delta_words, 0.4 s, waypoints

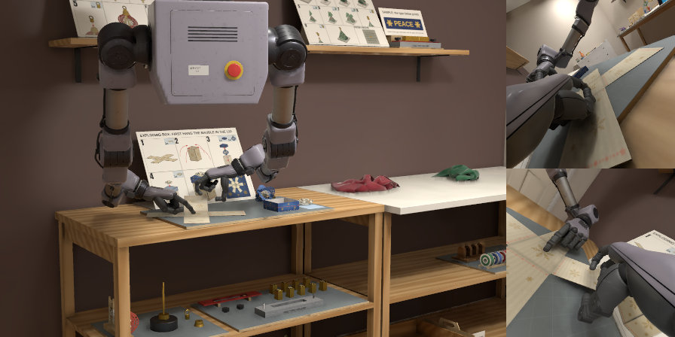R -157 398 2486, -37 93 3, -93 -37 -8, 29, tips 16 16 109, 24 77 110, 5 43 75, -11 40 66, -27 38 59. L -257 451 2376, 40 91 6, -90 41 -14, 0, tips 32 -79 93, 26 -110 121, 5 -40 64, -11 -38 59, -27 -36 55. Base. Camera 443, 0 12 99, 100 0 0

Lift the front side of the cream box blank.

R right 74 up 29 near 46 tipnear 2 cw 1 tipright 13 open 1t500500500i500500499m500500500r500500500l500500500 L down 9 near 3 tipleft 1t500505506i499511503m500500500r500500500l500500500 B500500500
